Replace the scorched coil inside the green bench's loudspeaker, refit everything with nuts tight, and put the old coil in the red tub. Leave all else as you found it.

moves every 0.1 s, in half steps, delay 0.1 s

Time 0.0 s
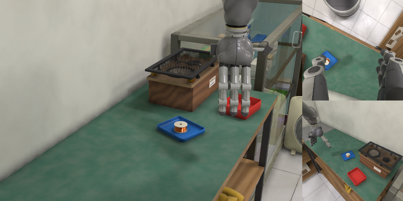C524 R556612510500600500489500401152t500408676i530590678m500590678r470590678e637493537

hold
B501500503
B503500511
B505500522
B508500533
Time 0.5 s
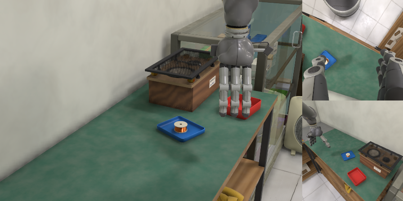C524 R555612506500600500491500400152t500408676i530590678m500590678r470590678e636493536

R501500496 B511500544
B513501553
B515501560
B517501565
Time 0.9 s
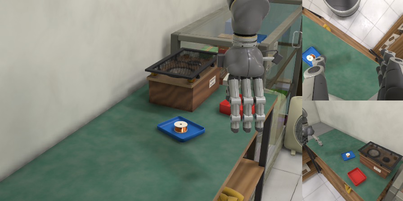C524 R557612483500600500506500400152t500408676i530590678m500590678r470590678e633493525

R500500500 B518501571
B519501576
R502500498 B519501578
B519502578
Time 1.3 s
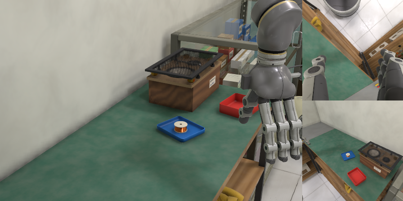C524 R565612449500600500527500404152t500408676i530590678m500590678r470590678e630494507

B519502577
B519501573
B517501568
B516501564
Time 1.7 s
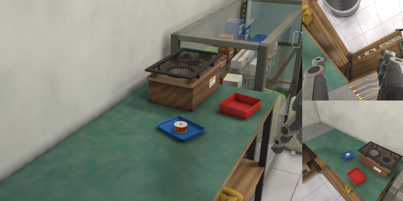C524 R581612415500600500549500413152t500408676i530590678m500590678r470590678e631494487

B514501558
B512501549
B510501539
R498498504 B508501529
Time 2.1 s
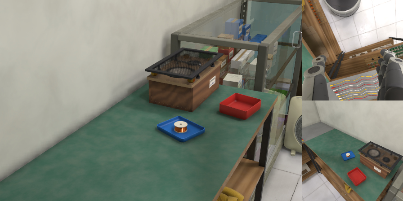C524 R598612394500600500563500422152t500408676i530590678m500590678r470590678e635494472

B505501518
B502500508
R496500503 B501500497
B502500487
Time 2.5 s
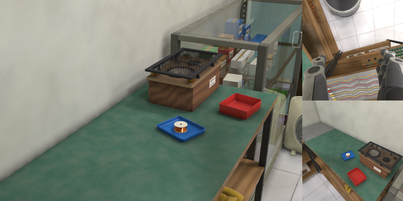C524 R602612389500600500566500425152t500408676i530590678m500590678r470590678e637493467

B504500477
B507500467
R499500502 B509500458
R497500501 B510500449
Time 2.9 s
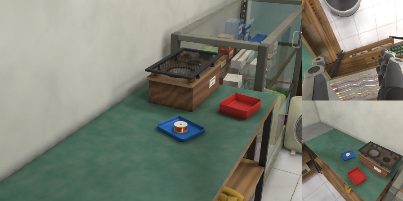C524 R590612395500600500560500420152t500408676i530590678m500590678r470590678e632493469

B512500442
B514500436
R497500501 B515500430
B515499425
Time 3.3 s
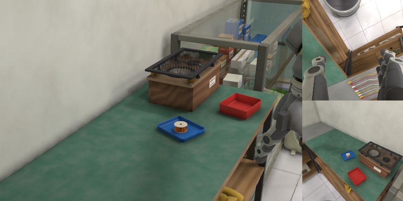C524 R563612412500600500545500411152t500408676i530590678m500590678r470590678e618493477

B516499421
B516499419
B517499418
R500500502 B517499418
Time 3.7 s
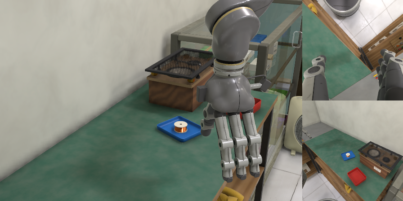C524 R533612442500600500523500403152t500408676i530590678m500590678r470590678e603494492

B517499420
B516499423
B515499427
B514499432
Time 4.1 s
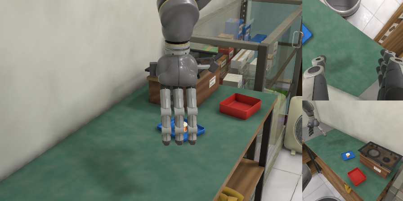C524 R511612478500600500499500400152t500408676i530590678m500590678r470590678e591494510

R502500499 B512499439
B511499447
R501498497 B510499455
R501498497 B508500464
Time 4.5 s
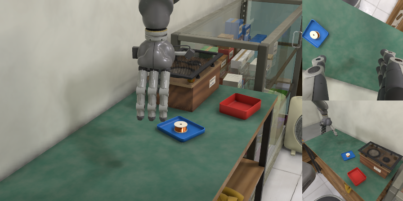C524 R501612507500600500482500402152t500408676i530590678m500590678r470590678e584494526

B505500474
B503500484
R502498495 B502500493
R500500496
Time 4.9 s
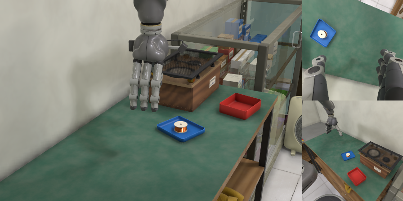C524 R498612519500600500475500403152t500408676i530590678m500590678r470590678e583493533

hold
hold
R516498525504530498500t500503500i500497500m500497500r500497500 B500500500
R529498550505562497500t500511500i500489500m500489500r500489500
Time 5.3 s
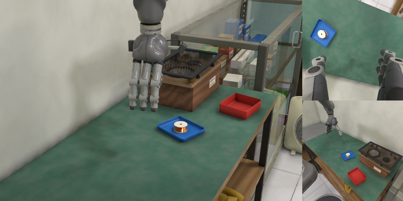C524 R499612519500600500472500404152t500408676i530590678m500590678r470590678e582493533

R538498566507580496500t500511500i500488500m500488500r500488500
R542498573508590493500t500510499i500489499m500489499r500489499
R541498576507592492500t500508499i500490499m500490499r500490499
R542498577504592491500t500507500i500489500m500489500r500489500
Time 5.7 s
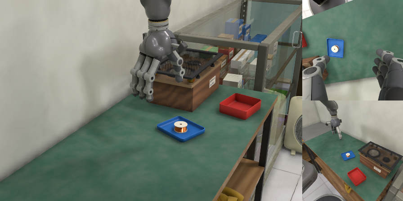C524 R507612534505600504421507440133t500420676i530576678m500576678r470576678e586490533

R545498578503592489500t500506500i500488500m500488500r500488500
R543498579503592489500t500507500i500487500m500487500r500487500
R542498577501592490500t500508499i500488500m500488500r500488500
R542498577499592489500t500508499i500488500m500488500r500488500
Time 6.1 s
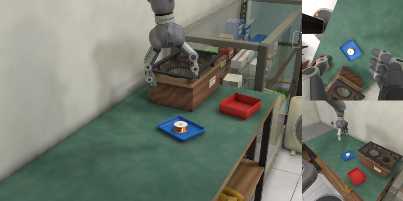C524 R517611551514599499401514506111t500428676i530562678m500562678r470562678e588489535

R543498579497592490500t500509499i500488500m500488500r500488500
R543500579495592491500t500510500i500488500m500488500r500488500
R545500578493592492500t500511500i500488500m500488500r500488500
R547498579492592493500t500511500i500488500m500488500r500488500
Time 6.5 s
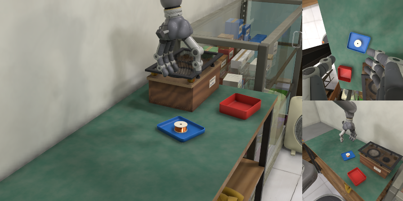C524 R526611568515598485430522568087t500437676i530548678m500548678r470548678e589489541

R547498579491592496500t500511500i500490500m500490500r500490500
R547498579490592499500t500511500i500495500m500495500r500495500
R546498577490592499500t500512500i500496500m500496500r500496500
R546498577491592500500t500512500
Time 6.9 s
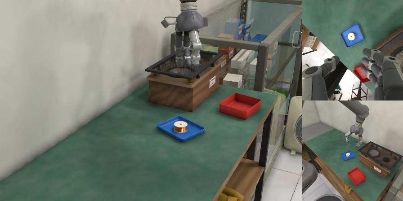C524 R536611586502596471492529595065t500450676i530537678m500537678r470537678e593488550

R548500576490592503500t500503500i500499500m500499500r500499500
R549500574491592505500t500508499i500494499m500495499r500495499
R548500572494592506500t500503500i500499500m500499500r500499500
R545502571494592506500t500505500
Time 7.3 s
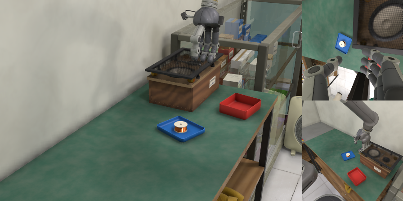C524 R546611602478593471555537575053t500458676i530534678m500534678r470534678e599485555

R544502569495592507500t500506499i500499500m500498500r500498500
R543504568496592509500t500516496i500493498m500492498r500492498
R544506565499592510500t500501500i500501500m500501500r500501500
R540506562501590511500
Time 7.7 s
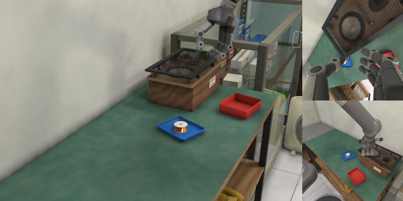C524 R555611618458590490588543520039t500468674i530531677m500530677r470530677e605482556

R536510553502584508500i500505501e504490478
R528514544504576507500
R515516528505556504500
R508514514504538503500
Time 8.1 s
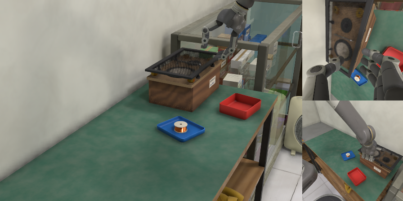C524 R562614630454587518580549467049t500463675i530535678m500535678r470535678e607480553

R502508504503518501500
hold
R497500499
R497500499500500500500
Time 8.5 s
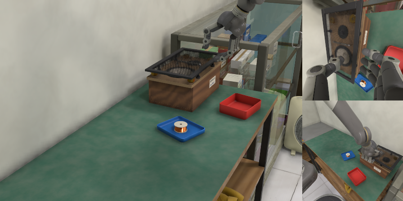C524 R563615631456587524576550458049t500463675i530535678m500535678r470535678e606480551

hold
hold
hold
R497530499
R493560499500502500500
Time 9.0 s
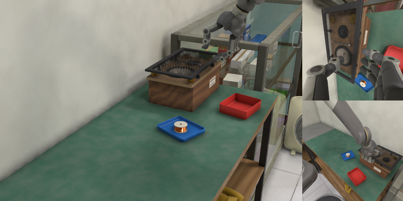C524 R563615631456587524575550458049t500463675i530535678m500535678r470535678e606480551

R485566506
R476552511502502499500
R474530512
R471512513
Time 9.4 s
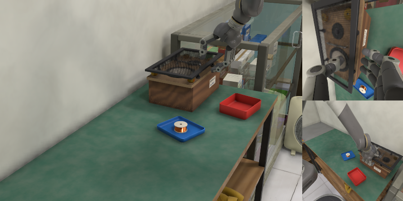C524 R560628632457587525575550457049t500463675i530535678m500535678r470535678e596488557

R472502515
R476500515
R489500508
hold
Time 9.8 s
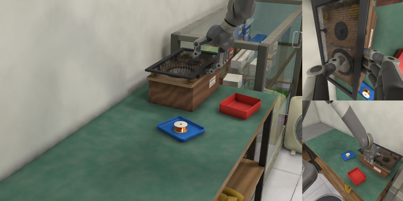C524 R554629635457587525575550457049t500463675i530535678m500535678r470535678e593491558

hold
hold
R500496500
R500492500
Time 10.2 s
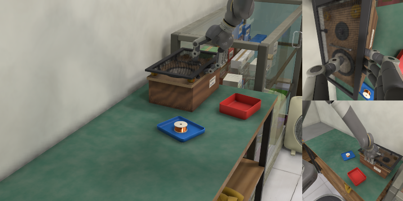C524 R553629636457587525575550457049t500463675i530535678m500535678r470535678e593491558

R500490500
R500490500
R501490497
R502492499
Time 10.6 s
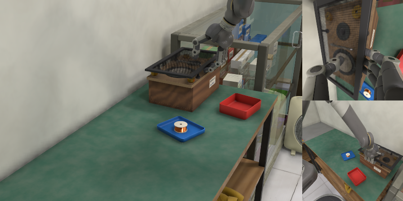C524 R553628636457586526575550457050t500463675i530536678m500536678r470536678e594490558

R500494500
hold
hold
hold
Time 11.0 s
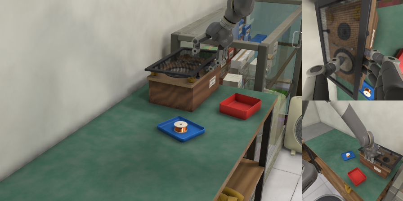C524 R553627636457587526575550457050t500463675i530536678m500536678r470536678e594490557

hold
R500508500
R504516498
R518514490
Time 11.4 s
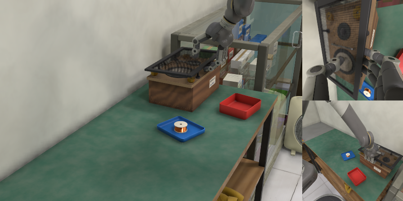C524 R553627636457587525575550457050t500463675i530536678m500536678r470536678e594490557

R532502480
R538478477
R532458480
R513446491494500494500e526470463
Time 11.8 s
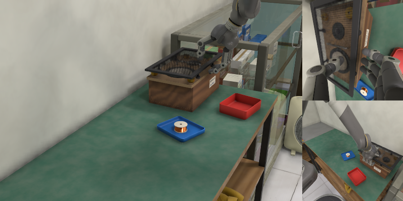C524 R559627632457586526575550457050t500463675i530536678m500536678r470536678e597488557

R496440502492500489500e498484451
R474452514489500483500e460512451
R450472529485500476500e424546468
R435490540484500470500e412568493
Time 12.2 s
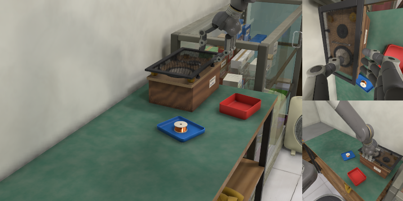C524 R559615632463590521578543455050t500463675i530536678m500536678r470536678e597484548

R426502544483500468500e415580516
R428510543484500470500
R439518538485500472500
R450526529487500475500
